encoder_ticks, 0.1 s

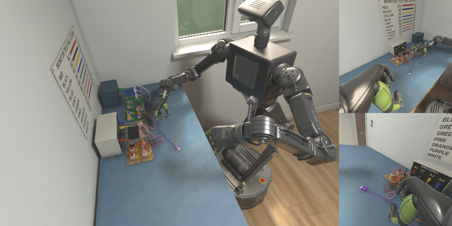R joints 19 40 -20 103 65 -53 11, 508 -171 82, 4 50 -86, 94 28 20, 15, tips 18 26 106, 17 68 108, 6 43 74, -10 40 66, -22 39 59. L joints 50 56 -20 99 102 -90 8, 445 254 288, -28 -41 -87, -82 57 0, 15, tips 17 -26 106, 17 -68 108, 7 -44 74, -10 -40 66, -22 -39 60. Torso joints 427. Base. Camera 828 679 898, -30 -70 -65, -89 46 -9
2268,2501,1821,3224,2782,1442,2174,15,18,26,106,17,68,108,6,43,74,-10,40,66,-22,39,59,2617,2690,1825,3174,3203,1024,2141,15,17,-26,106,17,-68,108,7,-44,74,-10,-40,66,-22,-39,60,427,0,0,2048

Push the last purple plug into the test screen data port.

2319,2398,1754,3209,2626,1379,2355,15,18,25,106,17,68,108,6,44,74,-10,40,67,-21,39,59,2616,2690,1826,3174,3204,1025,2141,16,17,-25,106,17,-69,108,7,-44,74,-10,-40,66,-22,-39,60,427,0,0,2048
